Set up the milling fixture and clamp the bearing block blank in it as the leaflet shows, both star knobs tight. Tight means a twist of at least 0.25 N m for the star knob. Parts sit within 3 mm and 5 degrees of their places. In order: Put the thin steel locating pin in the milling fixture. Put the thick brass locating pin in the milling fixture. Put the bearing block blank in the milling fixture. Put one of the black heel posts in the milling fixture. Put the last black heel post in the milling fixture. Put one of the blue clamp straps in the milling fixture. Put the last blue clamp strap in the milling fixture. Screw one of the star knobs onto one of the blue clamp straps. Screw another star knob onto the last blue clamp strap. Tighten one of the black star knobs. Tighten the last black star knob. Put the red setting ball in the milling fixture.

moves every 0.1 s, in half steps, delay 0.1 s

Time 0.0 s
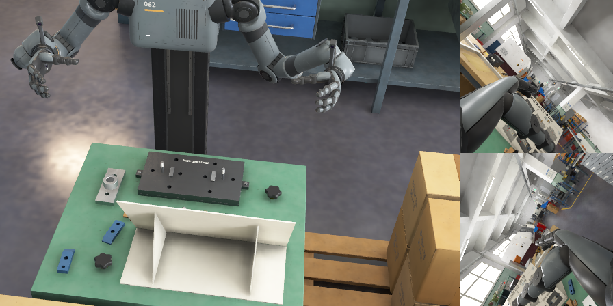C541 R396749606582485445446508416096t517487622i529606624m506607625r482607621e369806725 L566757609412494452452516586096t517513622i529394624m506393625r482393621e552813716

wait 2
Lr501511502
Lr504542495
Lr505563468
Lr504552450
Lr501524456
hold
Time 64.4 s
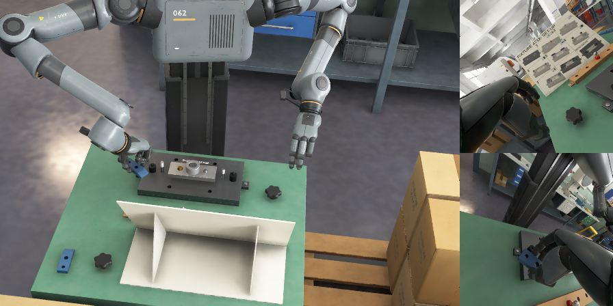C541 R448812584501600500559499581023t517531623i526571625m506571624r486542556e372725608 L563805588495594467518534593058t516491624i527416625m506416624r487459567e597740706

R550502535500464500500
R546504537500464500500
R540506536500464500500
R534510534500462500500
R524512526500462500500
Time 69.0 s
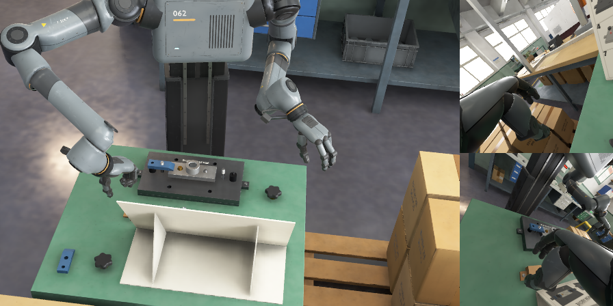C541 R438811559501600500568499573046t517516624i526578625m506578624r487540567e375728603 L577805587525594478431534564058t516491624i527416625m506416624r487459567e554775704

R449508425500536500500
R451510425500538502500
R451512425498538502500
R449514425498538500500e516510478
R449520425500538500500
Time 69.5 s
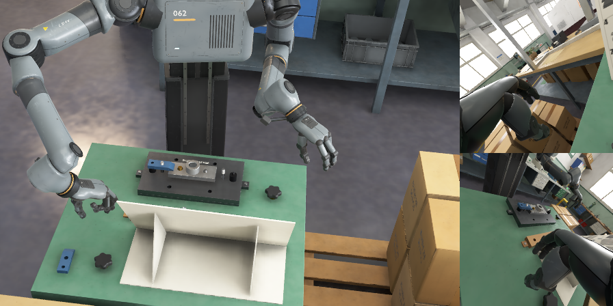C541 R424814538501600500589499545046t517516624i526578625m506578624r487540567e377731600 L577806587526594479429533562058t516491624i527416625m506416624r487459567e553776702

R451524425500538502500
R453532429498538502500
R457540437498538500500
R470544458498538500500
R484540476498534502500
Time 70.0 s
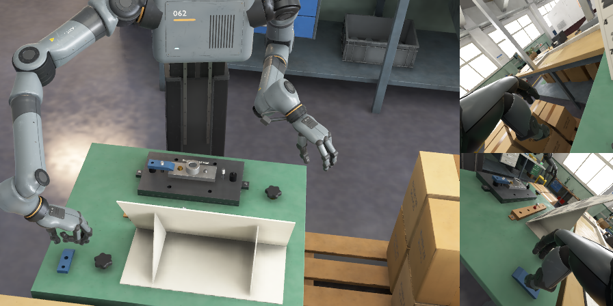C541 R411821519502600500599498511046t517516624i526578625m506578624r487540567e386738593 L577806587526594479429533562058t516491624i527416625m506416624r487459567e553776702

R492524490498522502500
R498508498
hold
hold
R502508498
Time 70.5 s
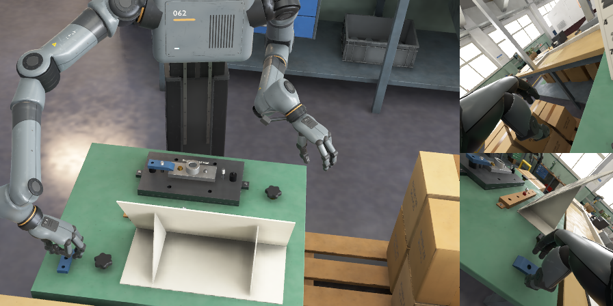C541 R409827516501600499600499494046t517516624i526578625m506578624r487540567e387741593 L577806587526594479429533562058t516491624i527416625m506416624r487459567e553776702

R502514498
R502520498
R500524500
R500524500
R500520500
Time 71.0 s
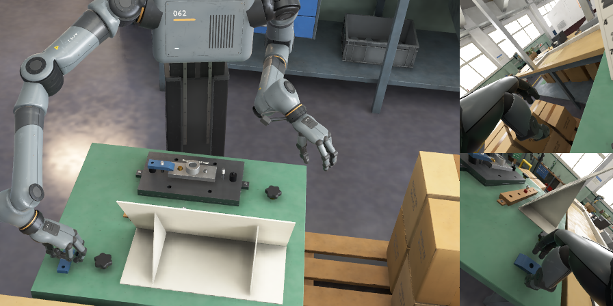C541 R409831515501600499600499494046t517516624i526578625m506578624r487540567e389743591 L577806587526594479429533562058t516491624i527416625m506416624r487459567e553776702

R500512500
hold
hold
Rt500503500i500497500m500498500
Rt500505500i500495500m500495500
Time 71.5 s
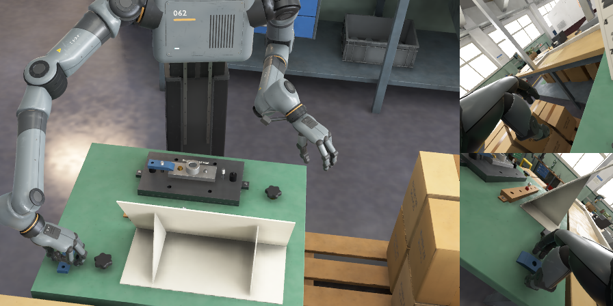C541 R409833515501600499600499494046t517516624i526578625m506578624r487540567e391745591 L577806587526594479429533562058t516491624i527416625m506416624r487459567e553776702

hold
Rt500505500i500495500m500495500
Rt500505500i500495500m500496500
Rt500505500i500495500m500496500
Rt500505500i500495500m500496500
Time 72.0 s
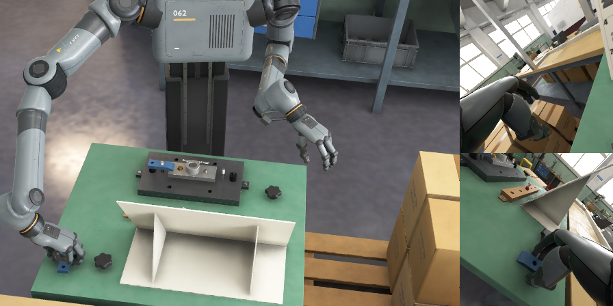C541 R409833515501600499600499494035t517520624i526571625m506571624r487540567e391745591 L577806587526594479429533562058t516491624i527416625m506416624r487459567e553776702

Rt500506499i500499500m500495500
Rt500506499i500501500m500495500
Rt500506500m500498500
Rt500501500m500501500
Rt500505499i500496499m500497499r500500499
Rt501510497i499493499m500494498r500500497
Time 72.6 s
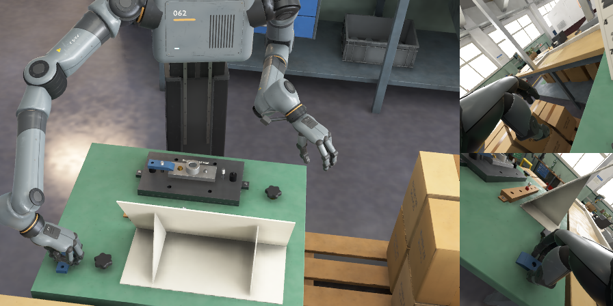C541 R409833515501600499600499494027t517525624i526570625m506567625r487540567e391745591 L577806587526594479429533562058t516491624i527416625m506416624r487459567e553776702

Rt501515496i499491498m500492497
Rm500492497r500500497
Rt501515496m500492497r500500497
Rr500500497
Rr500500497
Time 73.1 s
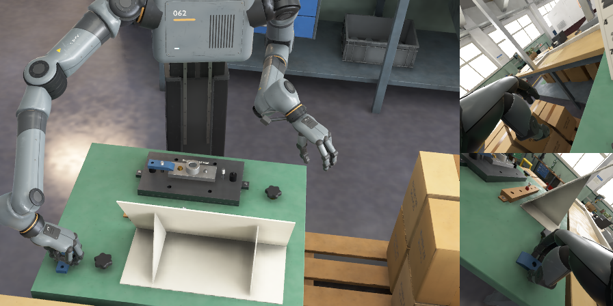C541 R409833515501600499600499494023t517526623i525566624m506566624r487540562e391745591 L577806587526594479429533562058t516491624i527416625m506416624r487459567e553776702

Rr500500497
R502498502500498500500
R506478508500492500500r500501498
R510452516500484500500e468466514
R522438540500476500500
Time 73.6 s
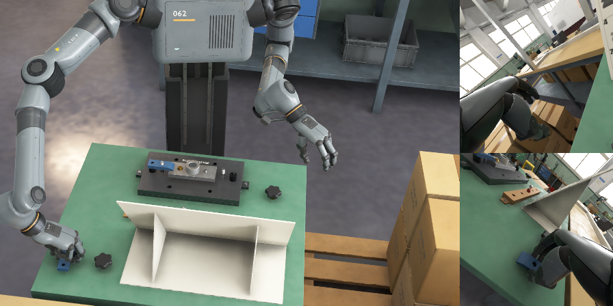C541 R410831516501600499600499498023t517526623i525566624m506566624r487541558e390744591 L577806587526594479429533562058t516491624i527416625m506416624r487459567e553776702

R539442568500470500500r500501499
R551454583502468498500
R559462583502468498500
R567470579502468498500
R571476577502468500500e484474516
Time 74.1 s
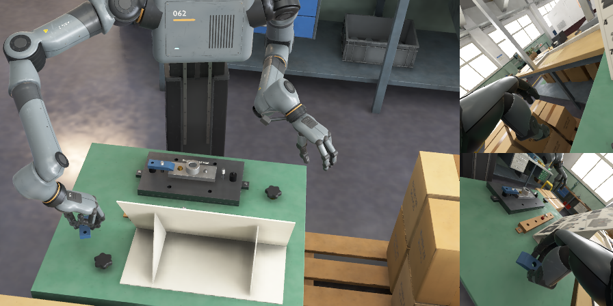C541 R422818535501600499597500526023t517526623i525566624m506566624r487542557e377733601 L577805587526594479429533562058t516491624i527416625m506416624r487459567e553776702

R577480571500468500500e492480506
R581482567500468498500e500494498
R585486565502468498500e506500490
R587488561502468498500
R589490557500466500500
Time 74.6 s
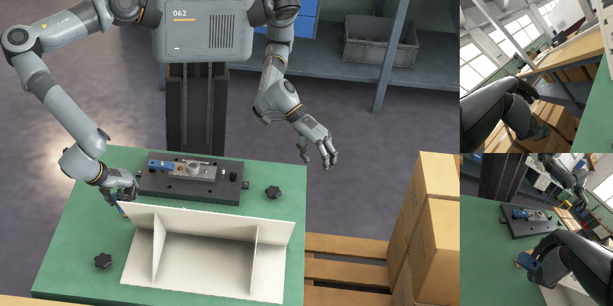C541 R443814554501600500585499553023t517526623i525566624m506566624r487542557e376729602 L577805587526594479429533562058t516491624i527416625m506416624r487459567e553776702

R591490555500466500500
R593492553500468500500
R593492551502468498500
R593494551502468498500
R593496549500468498500e555526455
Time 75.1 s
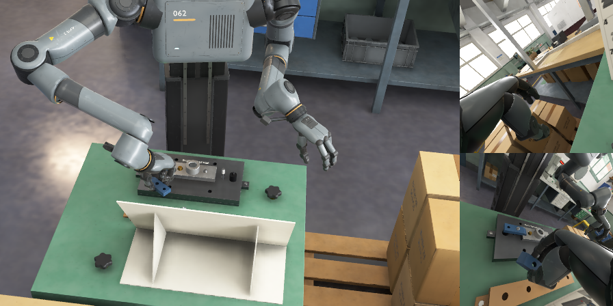C541 R467812568501600501564499577023t517526623i525566624m506566624r487542557e383735594 L577806587526594479429533562058t516491624i527416625m506416624r487459567e553776702

R595498551500468500500
R593498551500468500500
R593500551500468498500
R591502551500468498500
R591506555500468500500
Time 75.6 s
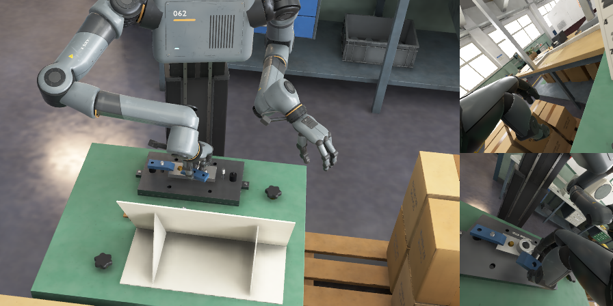C541 R492812582501600501538499592023t517526623i525566624m506566624r487542557e401744583 L577806587526594479429533562058t516491624i527416625m506416624r487459567e553776702

R587508555498470500500
R569512547498468498500
R550516537500470498500
R526510520500482498500
hold
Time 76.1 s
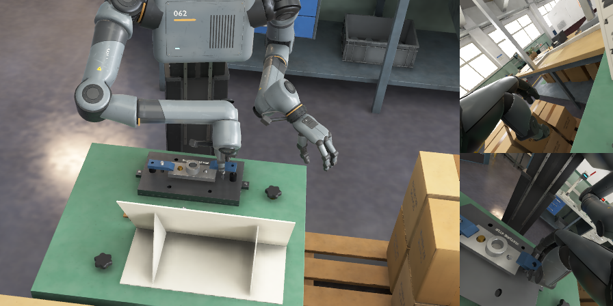C541 R511815594501600501511499599023t517526623i525566624m506566624r487542557e424751577 L577806587526594479429533562058t516491624i527416625m506416624r487459567e553776702

hold
hold
R500502500500500500500
R502506500e504494496
R500506500e506496496
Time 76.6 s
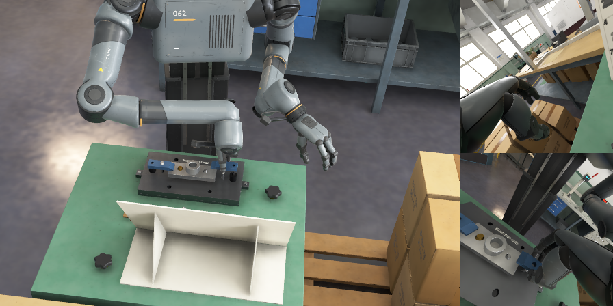C541 R511816594501600501510499599023t517526623i525566624m506566624r487542557e425751577 L577806587526594479429533562058t516491624i527416625m506416624r487459567e553776702

R500506500
R498506500
R500506500
R500508500
R500510500
